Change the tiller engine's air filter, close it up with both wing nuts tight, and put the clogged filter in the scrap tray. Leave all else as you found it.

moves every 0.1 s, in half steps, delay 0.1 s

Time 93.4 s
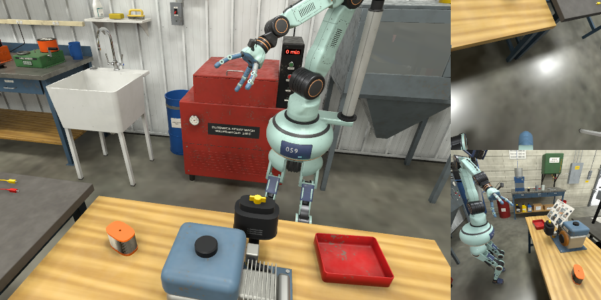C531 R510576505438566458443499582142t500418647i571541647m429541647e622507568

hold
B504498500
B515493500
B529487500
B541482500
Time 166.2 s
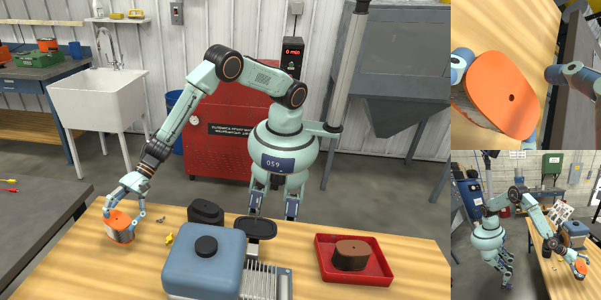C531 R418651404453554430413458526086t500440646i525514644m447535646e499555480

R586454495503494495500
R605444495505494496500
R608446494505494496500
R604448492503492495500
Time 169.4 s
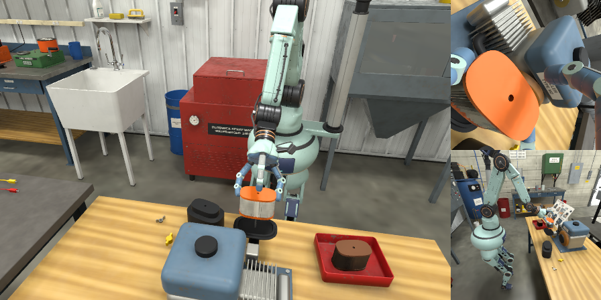C531 R524621399484553416410457490086t500440646i525514644m446534646e550513491

R500532500
R500534500
R499534502
R499532502
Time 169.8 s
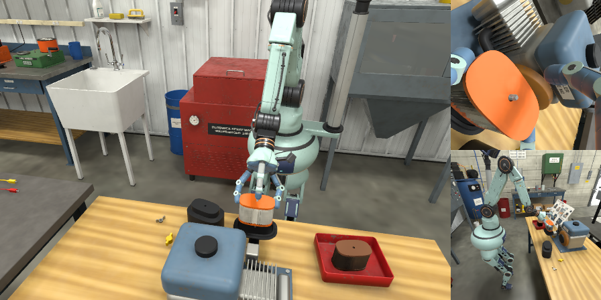C531 R524628399484553417410457490086t500440646i525514644m446534646e548517485

R500530500
R500524500
R499518502t500511500m511486500
Rt500504500m504495500
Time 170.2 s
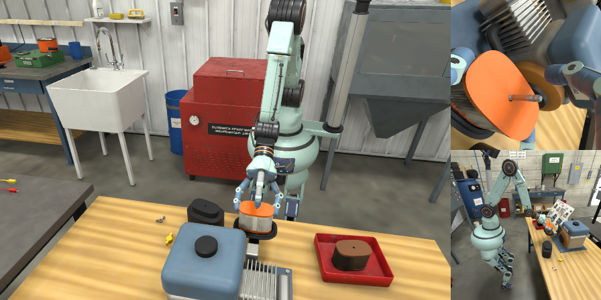C531 R524635399484553417410457490086t500440646i525514644m446534646e546521480

Rt500499500i501501500m499501500
Rt500497500i503502500m497501500
Rt500495500i505503500m495502500
R500500500t500486500i526515503m484506500
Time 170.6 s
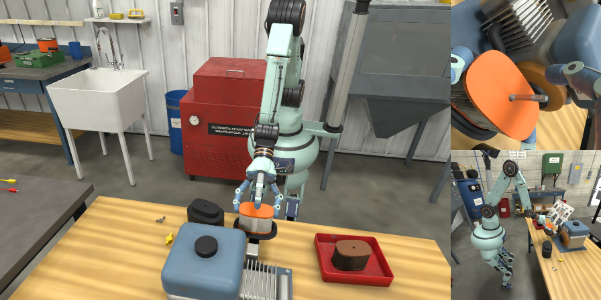C531 R524636400484553417410457490089t500437646i525515644m445536646e545521479

Rt500481499i535520503m485506500
Rt500490500i532519502m490504500
Rt500499500i519511499m500499500
Ri508505499m505496500
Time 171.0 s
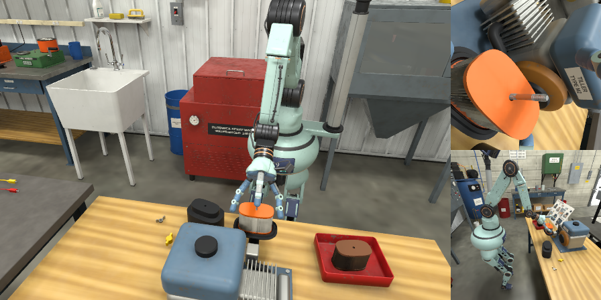C531 R524636400484553417410457490136t500420646i556532648m429542646e545521479

Rt500503500m506496500
Rt500502500
hold
R500498500i501500500
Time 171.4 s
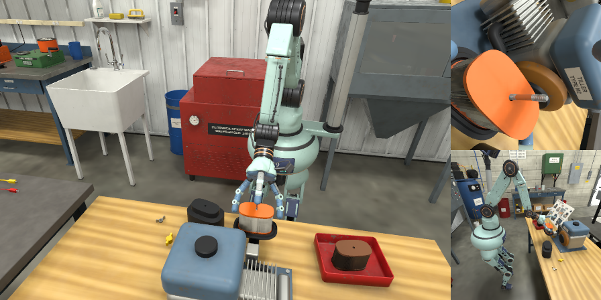C531 R524636400484553417410457490134t500425646i564537647m435537647e546521479

hold
R500496500
R500494500
hold
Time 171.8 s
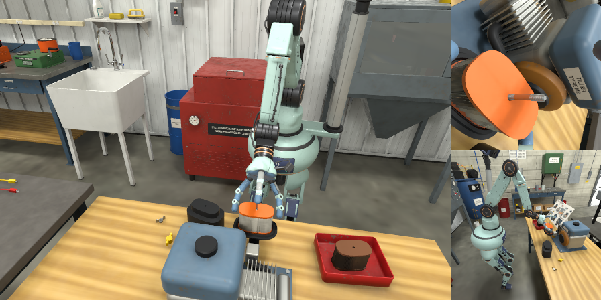C531 R524635400484553417410457490134t500425646i565537647m436537647e546521479

hold
hold
R504468519
R508436540
R504428550
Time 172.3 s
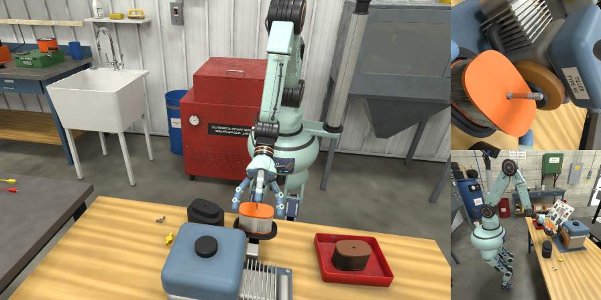C531 R524632401484553417410457490134t500425646i565537647m436537647e547519482

R490442546503502502500t500506500i495497500m505497500
R454470535515502517500t500512500i490494500m510494500
R418496529529500533500t500511500i490494500m510494500
R399514526541494540500t500508500i490495500m510494500
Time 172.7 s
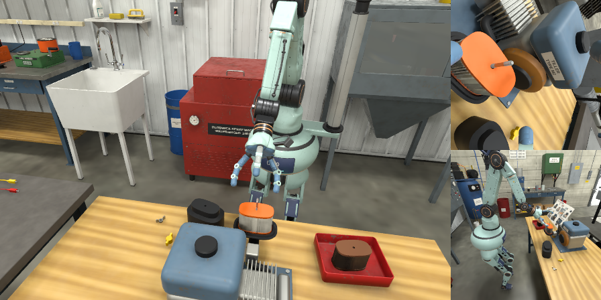C531 R520621411480555419413452489123t500431646i561535647m440535647e552510498

R392520524549490543500t500505500i490494500m510494500
R403522522546488536500t500504500i490494500m510494500
R423522518541486526500t500505500i490494500m510494500
R431522516541486521500t500507500i490494500m510494500
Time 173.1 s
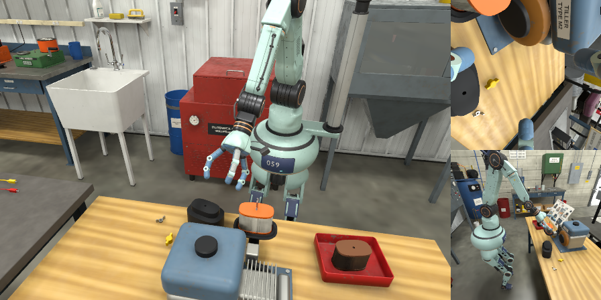C531 R499625417466570437431436465098t500440646i548528647m452528647e548511498

R424532516548478518500t500509500i490494500m510494500
R411544517557468515500t500509500i489494500m510494500
R403552522558464508500t500509500i489494500m510494500
R414552519550464499500t500512500i489494500m511494500
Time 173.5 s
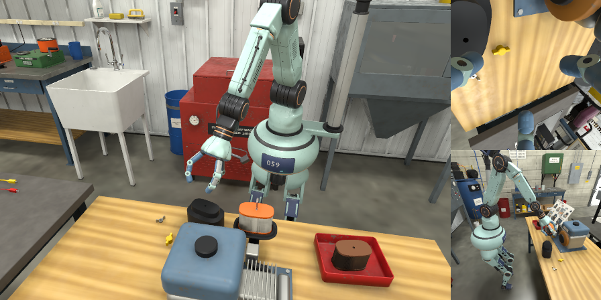C531 R482632420464584459450446433075t500449646i537521647m464521647e541515491

R423558518546462494500t500512500i489494500m511494500
R421568516542458489500t500512500i489494500m511494500
R414578517540454482500t500512500i491495500m509495500
R412582520533452478500t500512500i495497500m505497500
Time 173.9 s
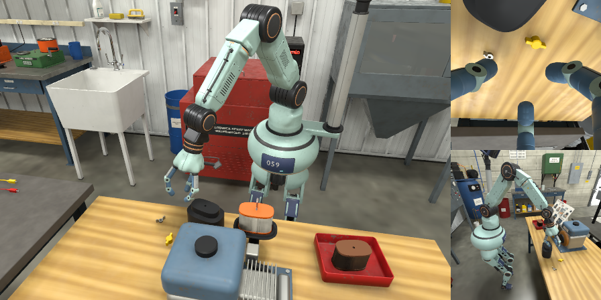C531 R464645425477596483473476407046t500463646i524514647m476514647e525528482

R413584521526454478500t500512500i497498500m503498500
R413584521517460480500t500501500i496497499m504498499
R423576518510468485500t500503498i491495496m509495496
R453544511503482492500t500502500i497498499m503498499
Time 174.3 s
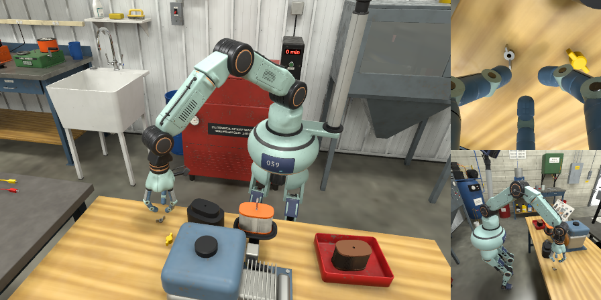C531 R446664430496600499504499400029t500476647i519511647m482511647e504553475

Rt500508498i494497497m506497497
Rt500510497i492496496m508496496
Rt500499500i502502501m498501501
Rt500498502i507504503m493504503
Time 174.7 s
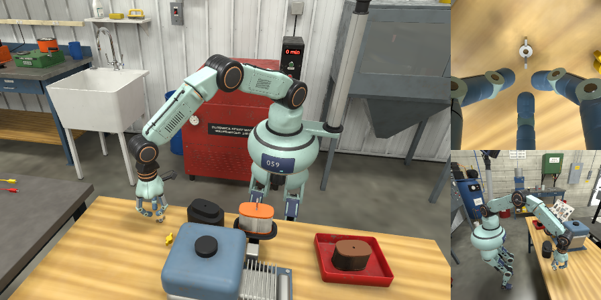C531 R440669431500600500512500401014t500481644i511506643m489507643e499562475

Rt500496503
R498500499
hold
hold
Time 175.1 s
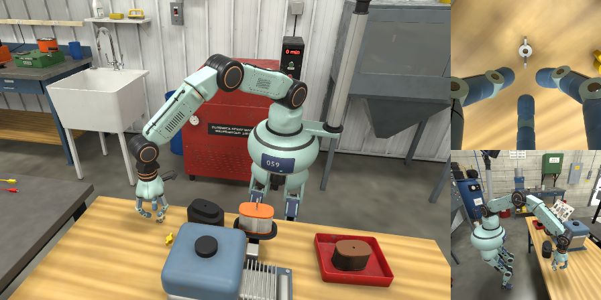C531 R440669431500600500512500401025t500479647i517510646m483510646e499562475

R500504500
R500518500
R500534500501502498500
R500536500
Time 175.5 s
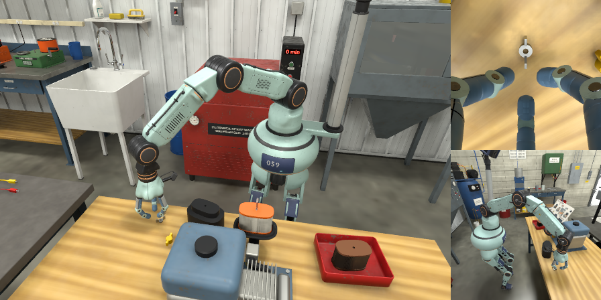C531 R439671431500600500512500401026t500479647i518510646m482510646e499563475

R500530500
R500526500
R502524501
R500514500
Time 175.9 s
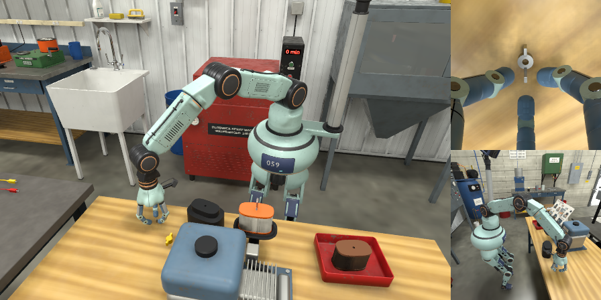C531 R440678431501600500511500401026t500479647i518510646m482510646e497568474

R500504500
hold
Rt500505500i496498500m503498500
hold
Rt500506500i496498500m504498500
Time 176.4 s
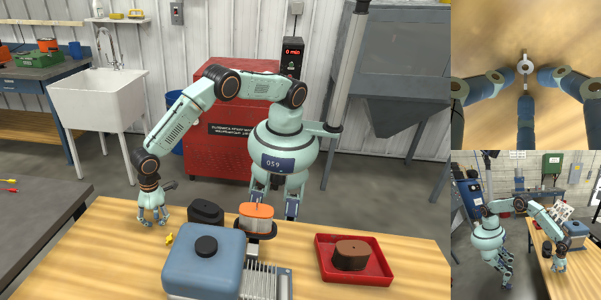C531 R440680431501600500511500401025t500480647i517510646m482510646e497569474

Rt500506500i496498500m504498500
Rt500505500i496498500m504498500
Rt500505500i496497500m504498500
Rt500506500i496497500m504498500
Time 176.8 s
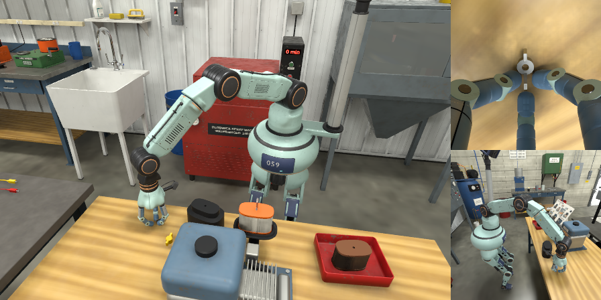C531 R440680431501600500511500401013t500487647i513508647m487508646e497569474

Rt500506500i496497500m504497500
Rt500506500i496498500m504497500
Rt500501499i500500499m504497500
Ri500500499m504497500
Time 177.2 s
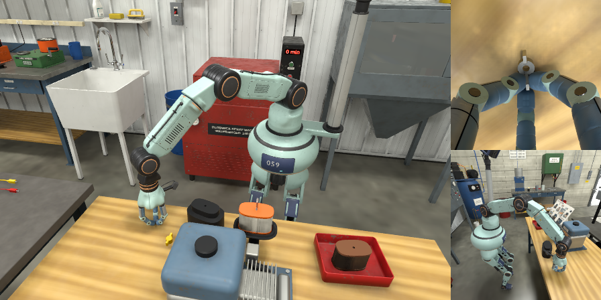C531 R440680431501600500511500401003t500493648i509506647m491505647e497569474

Rt500503498i498498498m501499499
Rt500508497i492495497m506497496
Rt500512495i487492494m510494493
Rt500514493i485490491m513492491
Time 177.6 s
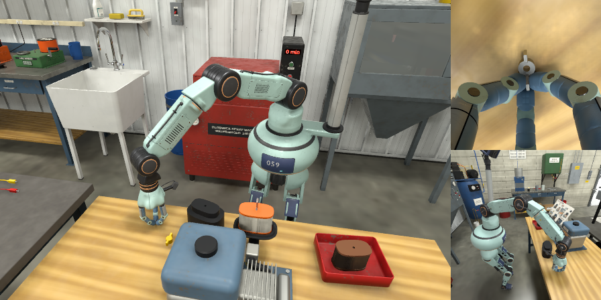C531 R440680431501600500511500401002t500493647i509506647m493504647e497569474

hold
hold
R500480500t500509495i491492494m508494495
R500462500
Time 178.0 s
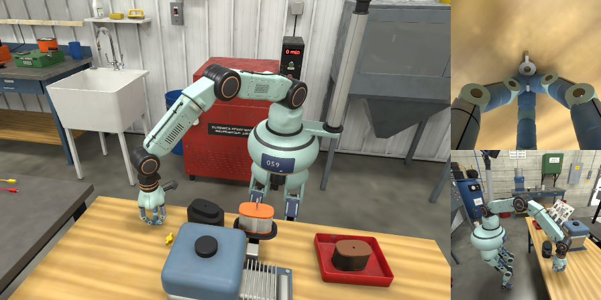C531 R440680431501600500511500401000t500494647i507506647m494504646e497569474

R500454500
R498458499
R500472500
R500490500
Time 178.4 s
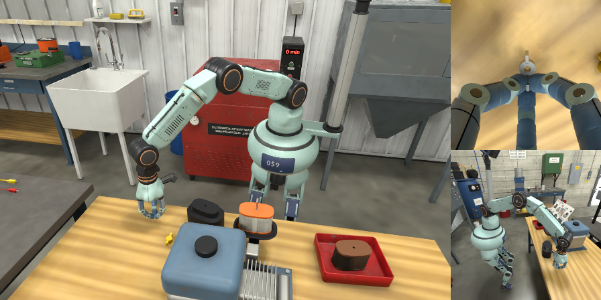C531 R440671431500600500511500401000t500494647i507506647m494504646e499563475

hold
hold
hold
Rt500510495i492492495
R519482493500496500500
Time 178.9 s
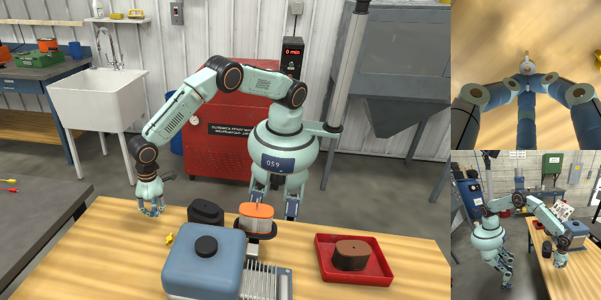C531 R440670431501600500511500401000t500494647i507506647m494504646e499563475

R552446478501488498500
R578420466503482499500
R586414465503480499500i491491493m509494494
R583414465501478498500t500512494i490490493m510493493
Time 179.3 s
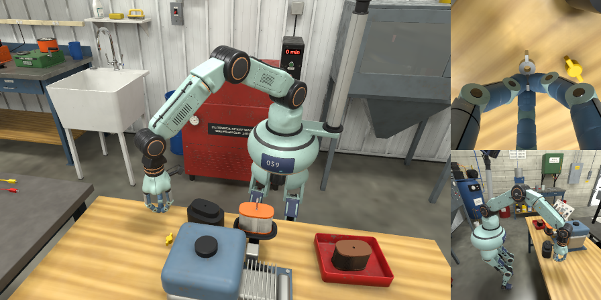C531 R449660427501600501519501402000t500494647i508506647m494504646e506553474

R582414467500476500500t500513493i488490492m512492492
R586416465500474500500i488489492
R589422464500474500500
R591430460500472500500
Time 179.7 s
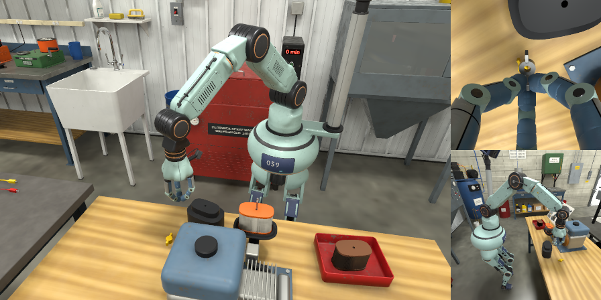C531 R468642420500600501536501407000t500494647i507506647m494504646e520537475

R594438460501472498500
R599448459501470498500
R602458458501470498500
R609464455501468498500t500512493i491490493m510493493
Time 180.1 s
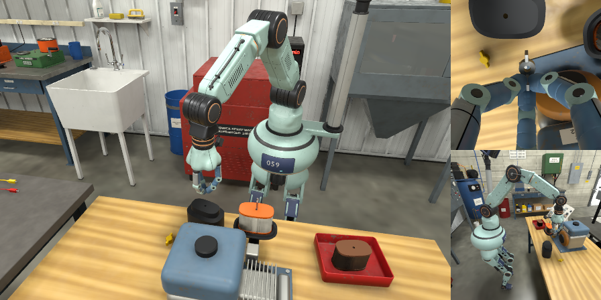C531 R489628411499600501555501417000t500494647i507506647m494504646e533528476

R609472455501468498500t500513493i489489492m511492492
R607478454499470497500t500512493i491490493m510493493
R602484458499472497500t500511494i492491494m508494494
R579498469498478499500i491490493m510493493
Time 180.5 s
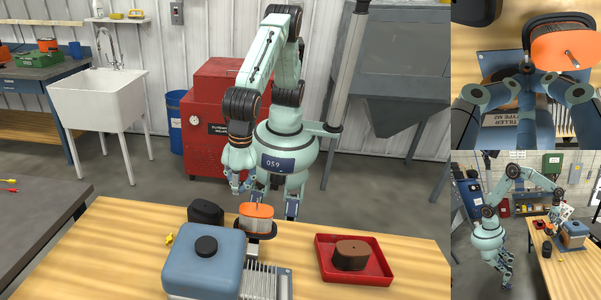C531 R513621402499600501573502432000t500494647i507506647m494504646e543525475

R537520486498490499500t500510495i492491495m508494495
R509526496t500511494i492491494
hold
hold
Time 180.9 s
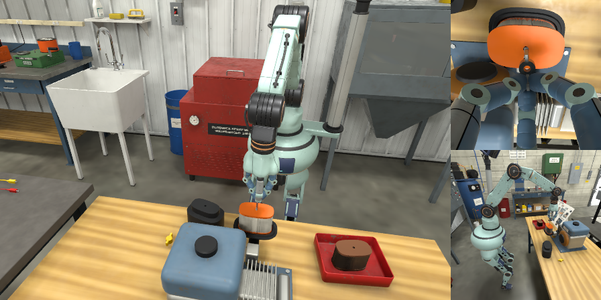C531 R523624397499600500580501440000t500494647i508506647m494505646e547526473

R500500500
hold
hold
R500500500500494500500
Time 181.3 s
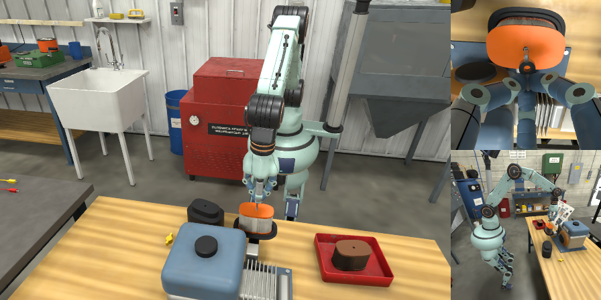C531 R523624397499600500580501440000t500494647i508506647m494505646e547526472

R504502500498466499500
R507504500499436497500
R509506501501422498500t500512494i491490494m510493494
R511506502500422500500t500513493i490489493m511492493
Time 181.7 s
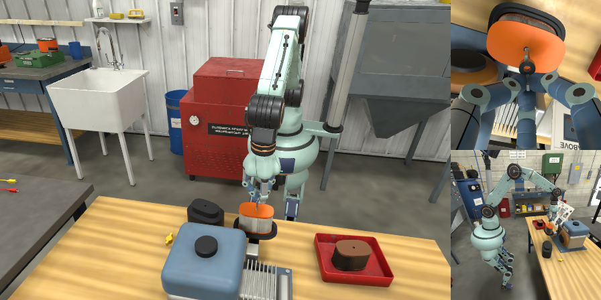C531 R524625397500600500595500468000t500494647i508506647m494505646e547526472

R511504505500426500500t500514492i489489492m512492492
R510502506500428500500
R508502505498426499500
R507502507498424499500
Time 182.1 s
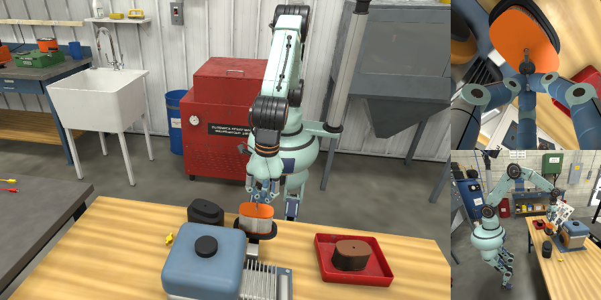C531 R527626398500600500597500524000t500494647i508506647m495505646e548525473

R506504509500424500500
R505502510500424500500
R504502509500426500500
R504504509500434500500
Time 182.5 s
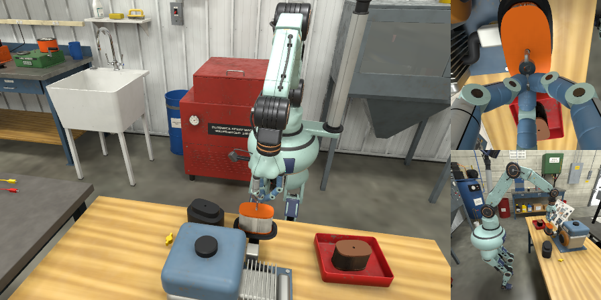C531 R528626400500600500568500573000t500494647i508506647m495505646e549524474

R501508506500460500500
R501510503500486500500
R499510502t500512493i491490493m510493493
R500510500t500510494i493491495m508494495
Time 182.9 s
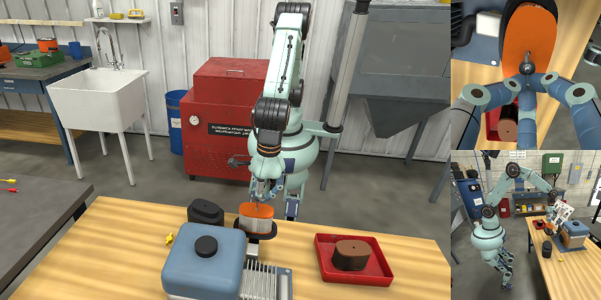C531 R528628401500600500548500588000t500494647i508506647m495505646e549524474

R500512500
R500512500
R500510500
R500510500
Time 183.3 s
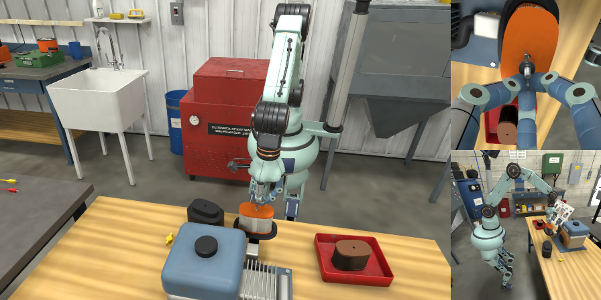C531 R528630401500600500548500588000t500494647i508506647m494505646e549524474

R500510500
R500510500
R500510500
R500510500
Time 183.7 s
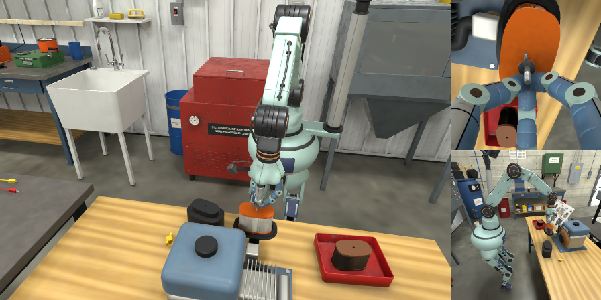C531 R528633401500600500548500588000t500494647i508506647m494505646e549525473

R500510500
R500510500
hold
hold
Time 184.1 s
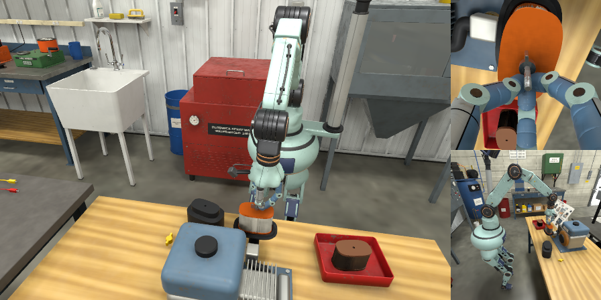C531 R528635401500600500548500588000t500494647i508506647m495504646e548526472

R498502496500532500500
R496502491500568500500t500511494m508494494
R494500487500586500500t500512494i491490494m509493494
R491500485500594500500t500513493i489489493m511492492
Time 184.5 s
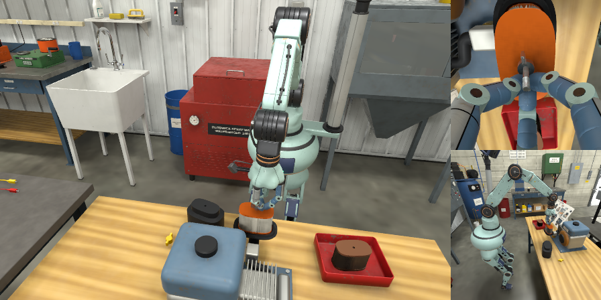C531 R528635400500600500574500567000t500494647i508506647m495505646e548526471

R489502488500596500500i489489492m511491492
R488502490500598500500
R485502493500598500500
R484502495502592501500t500510494i492491494m508493494
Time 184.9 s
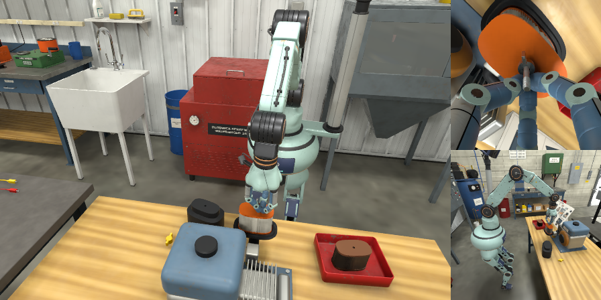C531 R526635398501600500600499502000t500495647i508506647m495505646e547528470

R489502498502556501500t500503498i497497498m503498498
R494502501499520502500t500499500i501500500m499501500
R497500505t500497500i503501500m497502500
R498500506500500500500t500495500i504502500m496502500
